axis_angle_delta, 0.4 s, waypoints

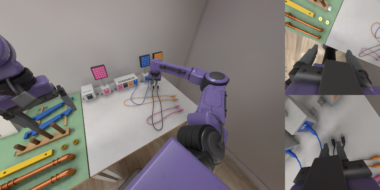R 515 -552 869, 18 -19 -97, -74 -67 0, 28. L 421 41 1118, 0 0 -100, 0 -100 0, 94. Base. Head -42 46. Camera 110 -55 1381, 52 -47 -71, -67 -74 0

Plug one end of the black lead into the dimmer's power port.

right position: 0.0 -0.1 -3.4; rotation: -0.03 0.05 1.00 2.2
left position: 0.0 0.0 0.0
base: 0.0 0.0 0.0
